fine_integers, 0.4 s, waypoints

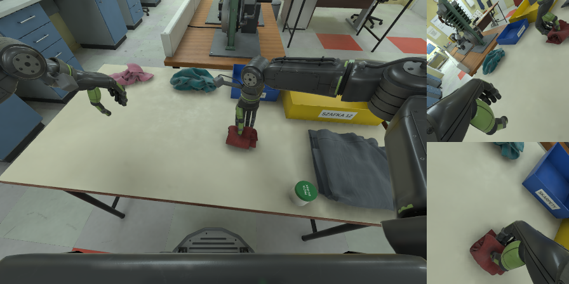R 489 -96 42, -56 4 -83, 82 -6 -56, 13, tips 16 35 123, 21 63 125, 4 63 125, -12 60 122, -28 62 109. L 496 314 152, 0 0 -100, -85 53 0, 40, tips 15 -20 124, 21 -74 125, 4 -74 125, -13 -75 122, -27 -77 109. Base. Head 0 54. Camera 96 2 517, 59 0 -81, 0 -100 0
48877,-9599,4190,-19366,-18052,5554,1295,1630,3496,12338,2131,6301,12516,441,6280,12503,-1222,6034,12228,-2799,6182,10918,49606,31443,15220,-15213,27486,86,3963,1470,-1975,12416,2112,-7434,12492,405,-7443,12532,-1251,-7471,12209,-2738,-7655,10910,0,0,0,10,9434

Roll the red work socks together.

49456,-9586,3783,-20639,-19271,3821,3606,1463,1820,12409,2126,7169,12509,440,7111,12482,-1220,7159,12141,-2800,7406,10922,49680,31452,15182,-15051,27604,-23,3925,1481,-1953,12417,2109,-7439,12489,407,-7449,12528,-1249,-7476,12206,-2731,-7703,10908,-58,-10,0,10,9434
